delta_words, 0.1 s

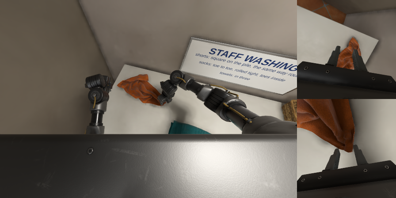R 118 773 369, -2 100 4, 84 -1 54, 39. L -270 669 434, 0 90 44, 15 -43 89, 36. Base. Head 0 63. Camera 818, 0 89 45, 100 0 0

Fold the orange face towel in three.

R left 1 down 1 away 1 tipaway 0 L right 0 B500500500 E499500
